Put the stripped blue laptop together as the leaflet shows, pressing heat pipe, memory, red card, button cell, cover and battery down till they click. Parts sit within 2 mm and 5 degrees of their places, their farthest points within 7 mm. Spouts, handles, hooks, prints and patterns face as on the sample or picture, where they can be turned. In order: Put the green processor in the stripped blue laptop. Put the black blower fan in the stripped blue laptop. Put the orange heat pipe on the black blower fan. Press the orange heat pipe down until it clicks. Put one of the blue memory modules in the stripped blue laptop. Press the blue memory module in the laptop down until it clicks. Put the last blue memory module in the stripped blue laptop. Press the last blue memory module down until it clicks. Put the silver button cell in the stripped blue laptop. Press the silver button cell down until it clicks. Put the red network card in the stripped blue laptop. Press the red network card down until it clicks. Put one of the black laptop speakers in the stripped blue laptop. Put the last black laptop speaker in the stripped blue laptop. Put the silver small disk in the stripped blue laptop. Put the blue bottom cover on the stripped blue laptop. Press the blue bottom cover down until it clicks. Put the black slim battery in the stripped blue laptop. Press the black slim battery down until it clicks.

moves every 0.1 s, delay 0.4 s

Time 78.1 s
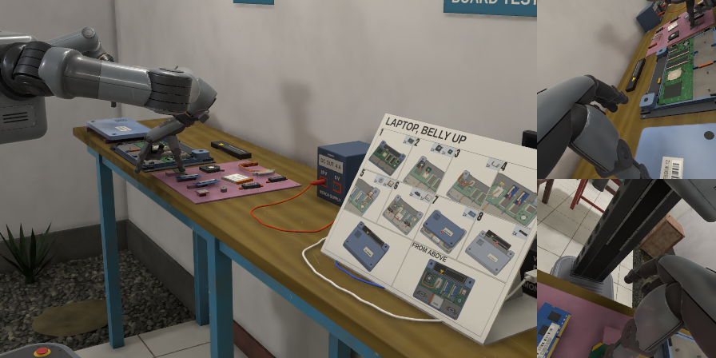C517 R427619691492600500403492476071t516487622i529605623m506544575r487540567e446557614 L385595812524596488413526543096t517513622i529394623m506393625r482393621e283565779

R505500494
R503501496t501501500
hold
hold
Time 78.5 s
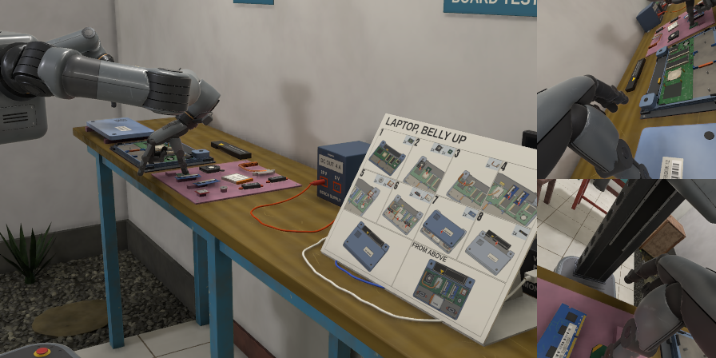C517 R430619688492600500403492476071t516487622i529605623m506544575r487540567e445557612 L385595812524596488413526543096t517513622i529394623m506393625r482393621e283565779

Rt501502501
hold
hold
hold
